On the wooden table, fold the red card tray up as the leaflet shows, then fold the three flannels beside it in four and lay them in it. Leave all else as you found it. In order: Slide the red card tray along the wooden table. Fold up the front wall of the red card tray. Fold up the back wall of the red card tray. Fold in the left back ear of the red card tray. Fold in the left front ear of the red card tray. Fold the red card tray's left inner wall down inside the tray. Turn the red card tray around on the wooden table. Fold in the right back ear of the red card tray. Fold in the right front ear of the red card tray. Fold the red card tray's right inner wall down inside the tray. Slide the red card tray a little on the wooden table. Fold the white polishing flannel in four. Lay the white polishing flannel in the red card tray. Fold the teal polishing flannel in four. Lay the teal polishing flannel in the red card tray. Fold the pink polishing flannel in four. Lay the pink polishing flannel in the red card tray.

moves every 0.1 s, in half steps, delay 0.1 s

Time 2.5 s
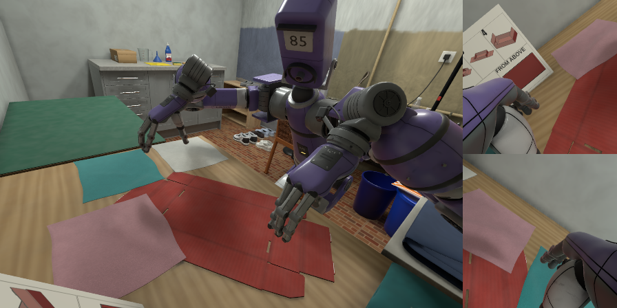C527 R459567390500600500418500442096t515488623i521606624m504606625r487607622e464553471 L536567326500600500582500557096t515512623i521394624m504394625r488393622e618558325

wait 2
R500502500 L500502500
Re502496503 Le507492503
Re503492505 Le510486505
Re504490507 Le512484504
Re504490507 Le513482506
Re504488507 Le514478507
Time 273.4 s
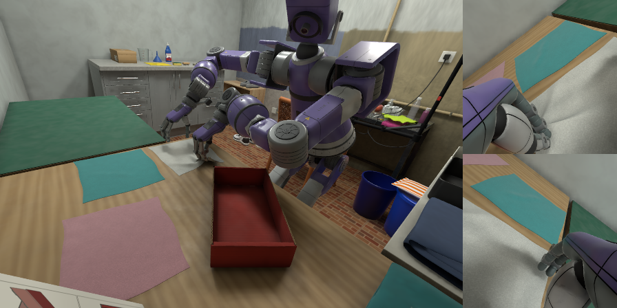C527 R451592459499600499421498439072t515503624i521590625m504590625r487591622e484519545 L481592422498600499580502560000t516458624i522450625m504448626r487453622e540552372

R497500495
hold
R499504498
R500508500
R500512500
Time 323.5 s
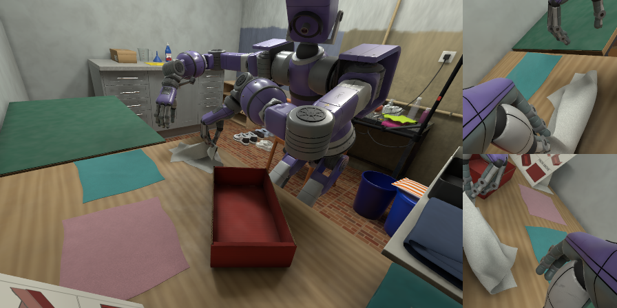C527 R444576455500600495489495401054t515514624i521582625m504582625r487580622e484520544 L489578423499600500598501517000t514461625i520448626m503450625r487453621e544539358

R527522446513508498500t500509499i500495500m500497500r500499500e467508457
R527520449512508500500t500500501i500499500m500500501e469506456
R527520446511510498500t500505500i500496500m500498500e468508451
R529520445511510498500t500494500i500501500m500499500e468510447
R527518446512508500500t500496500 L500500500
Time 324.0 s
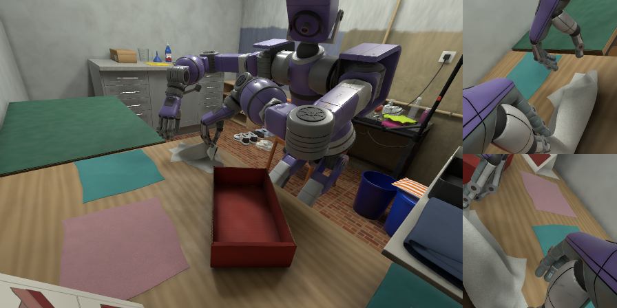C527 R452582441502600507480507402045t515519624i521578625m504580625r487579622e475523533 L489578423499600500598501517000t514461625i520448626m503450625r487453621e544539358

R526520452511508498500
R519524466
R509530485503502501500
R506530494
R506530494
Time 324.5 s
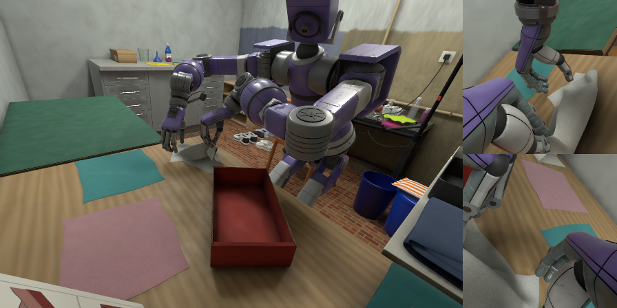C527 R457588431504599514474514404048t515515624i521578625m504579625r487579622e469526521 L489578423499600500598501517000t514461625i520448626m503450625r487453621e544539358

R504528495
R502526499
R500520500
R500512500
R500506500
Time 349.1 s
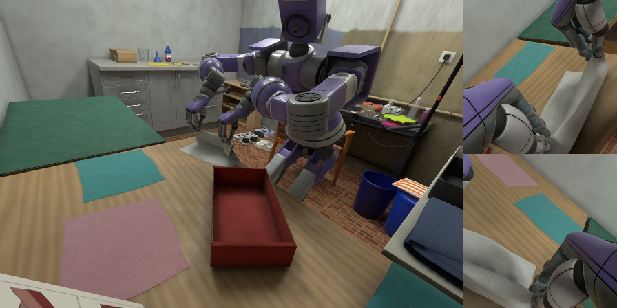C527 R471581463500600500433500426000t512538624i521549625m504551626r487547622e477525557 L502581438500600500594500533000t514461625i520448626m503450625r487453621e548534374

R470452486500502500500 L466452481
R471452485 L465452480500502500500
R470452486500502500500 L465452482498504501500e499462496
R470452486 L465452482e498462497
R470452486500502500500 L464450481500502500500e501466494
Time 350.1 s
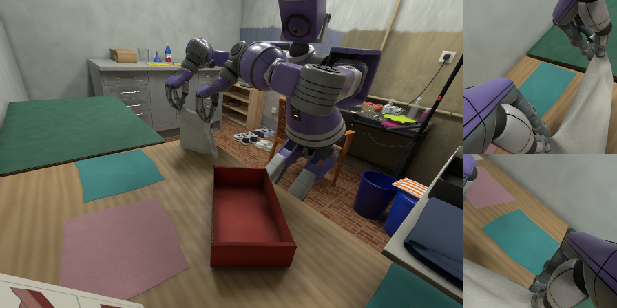C527 R452556453500600500429500430000t512538624i521549625m504551626r487547622e469518545 L481556425501600500596499527000t514461625i520448626m503450625r487453621e549517370

R464470471498504501500 L463470469501504502500
R465470472498506501500 L463470472498504501500
R464472474 L463472472498504501500
R464474474500504500500 L461474470500506500500
R467484471 L465484468e500490500
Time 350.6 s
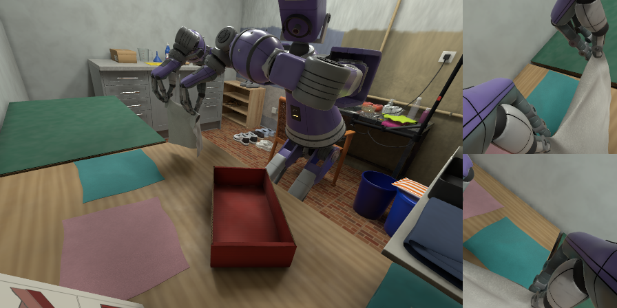C527 R443548446500600500427500432000t512538624i521549625m504551626r487547622e466516538 L472548418500600500597500524000t514461625i520448626m503450625r487453621e549515370

R469494470 L468494469e500494500
R469500470 L468498469e498500501
R469500470 L466500470e493502504
R470500472e493494471 L467502471e494500506
R470500472 L469500470
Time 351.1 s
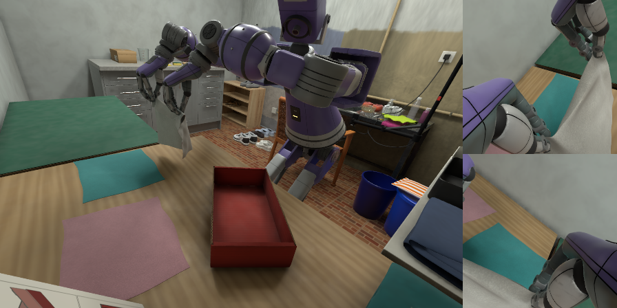C527 R434547437501600500426501433000t512538624i521549625m504551626r487547622e463516527 L462547408501600500597499523000t514461625i520448626m503450625r487453621e547513372

R470500472 L468498469
R472504475 L470502472
R482498483 L481500481
R494500494
hold
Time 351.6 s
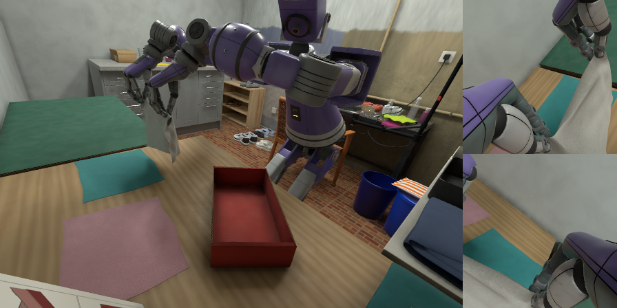C527 R428547432500600500426500433000t512538624i521549625m504551626r487547622e462515520 L456547403500600500597500522000t514461625i520448626m503450625r487453621e545514373

R501500502
hold
hold
hold
hold
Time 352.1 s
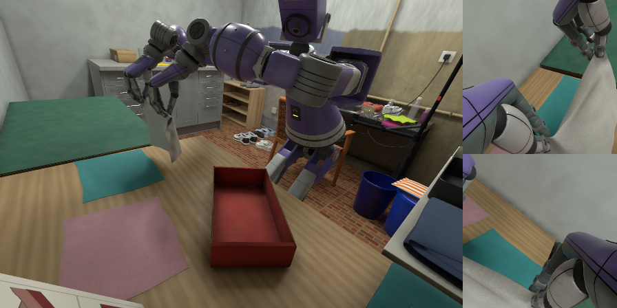C527 R428547432500600500426500433000t512538624i521549625m504551626r487547622e462515520 L456547403500600500597500523000t514461625i520448626m503450625r487453621e545514373

hold
hold
hold
hold
hold
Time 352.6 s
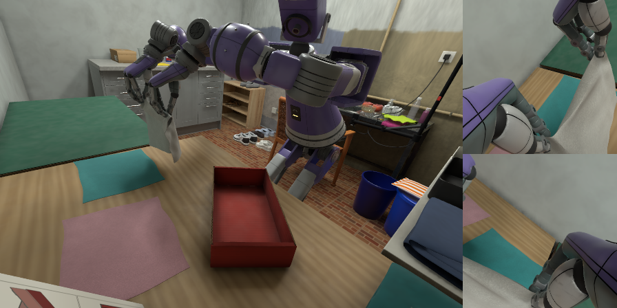C527 R428547432500600500426500433000t512538624i521549625m504551626r487547622e462515520 L456547403500600500597500523000t514461625i520448626m503450625r487453621e545514373

hold
hold
hold
hold
hold
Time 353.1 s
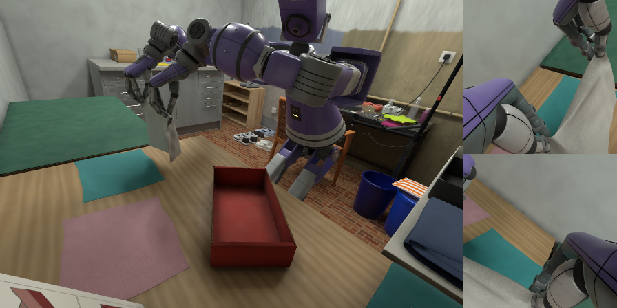C527 R428547432500600500426500433000t512538624i521549625m504551626r487547622e462515521 L456547403500600500597500523000t514461625i520448626m503450625r487453621e545514373

hold
hold
hold
hold
hold
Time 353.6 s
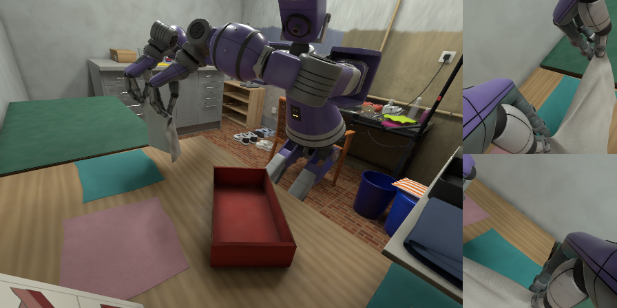C527 R428547432500600500426500433000t512538624i521549625m504551626r487547622e462515521 L456547403500600500597500523000t514461625i520448626m503450625r487453621e545514373

hold
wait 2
R521500515504502495500 L520500516503500493500
R544502531505502490500 L543502529505500490500
R553500537506502487500 L551502534506502487500
R555502536507502486500 L550502532506502487500
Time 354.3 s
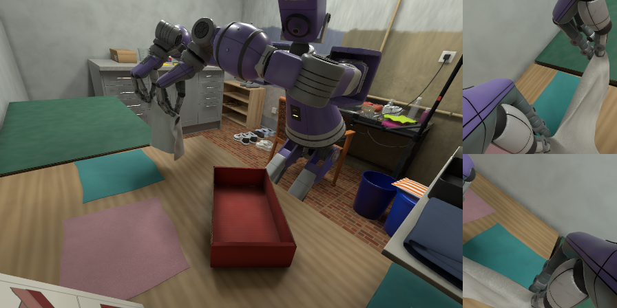C527 R434547436505600502425505434000t512538624i521549625m504551626r487547622e463515523 L462547407505600502597495522000t514461625i520448626m503450625r487453621e546514372

R553502534507502486500e504490524 L550502532507502486500e508490495
R552504535507502486500 L550502532507502486500
R552502535508504487500 L551502534505500485500
R553502534507504486500 L551502534505500485500
R553502534507502486500 L548502533507502486500
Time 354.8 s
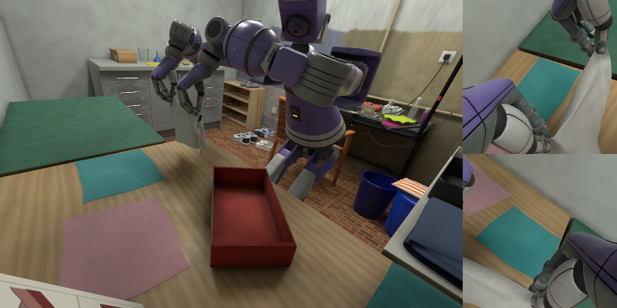C527 R451548447519598509425520437000t512538624i521549625m504551626r487547622e464514532 L478548417519598508596480520000t514461625i520448626m503450625r487453621e549513370

R552502535507502486500 L550504532507502486500
R552502535507502486500 L550504532506502487500
R552504535507502486500 L548502533506502487500
R552504535507502486500e509490525 L551502534506502484500
R552504535507502486500e509492525 L551504534506502484500
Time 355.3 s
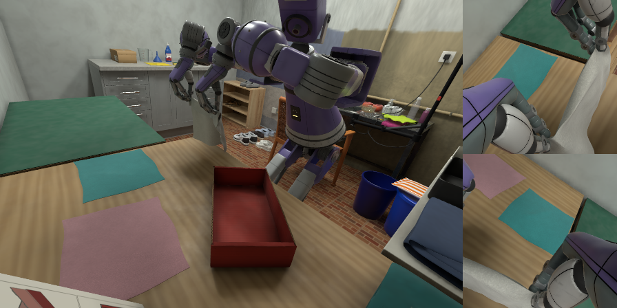C527 R465549456530594514427532440000t512538624i521549625m504551626r487547622e466515537 L491549426530595513593468518000t514461625i520448626m503450625r487453621e549513370

R551508538507502486500 L547508536506500484500
R550512539509502485500 L547514539506498484500e493504504
R547514539509502485500 L547516539506498484500e495504503
R546516537509500485500 L547516539506500484500e493506504
R546516537509500485500 L547516539506500484500
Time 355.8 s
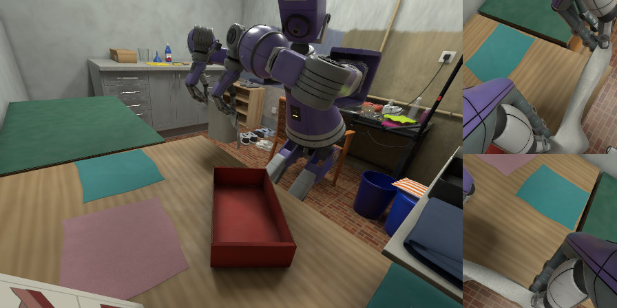C527 R479552467543588520431546444000t512538624i521549625m504551626r487547622e469514545 L505552436544588519587454516000t514461625i520448626m503450625r487453621e548514371

R543520537510502486500 L543518537505498485500
R531536525506500491500 L529536526502498489500
R516552513 L515554512
R509560506 L509560506
R504560502 L504558502
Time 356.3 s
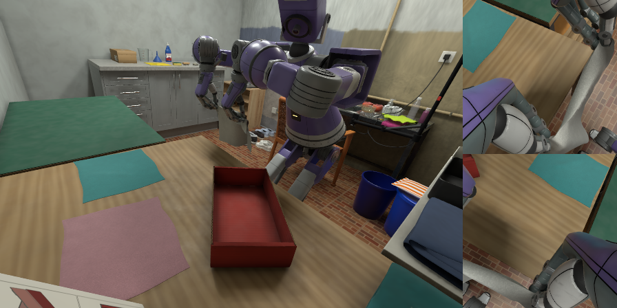C527 R488561475549583525435554447000t512538624i521549625m504551626r487547622e472517550 L513561444551583521582445515000t514461625i520448626m503450625r487453621e547520372

R484550487499500503500 L484550487499502503500
R463538469497500507500 L463540469497502507500
R453534461497500507500 L453534461497500507500
R453532461495500508500e486508468 L453532461498500508500
R458524465493498512500 L458524465494502513500
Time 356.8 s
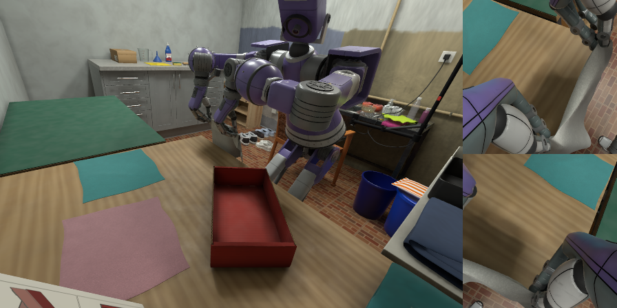C527 R480574468547585524433551446000t512538624i521549625m504551626r487547622e470522547 L506574437548585520584449515000t514461625i520448626m503450625r487453621e549527371

R460518469490498518500 L463518469492502517500
R463518469490498521500 L463516469491502520500
R466516470490498518500 L464516471493502522500e512500492
R463516469490498518500 L463518469493500522500
R463516469489500519500 L463516469491500520500
